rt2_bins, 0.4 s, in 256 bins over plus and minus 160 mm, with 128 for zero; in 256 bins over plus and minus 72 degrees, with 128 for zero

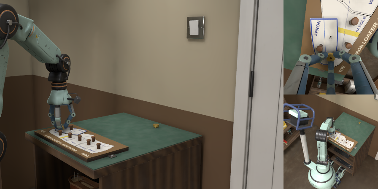R 331 134 36, 0 0 -100, -98 21 0, 19, tips 0 -17 146, 16 8 146, -15 9 146. Base. Camera -320 -1043 414, 67 72 -19, 73 -68 0

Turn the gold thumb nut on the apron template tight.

0 128 128 128 128 128 36 248 128 128 128 128 128 128 128 128 128 128 128 128
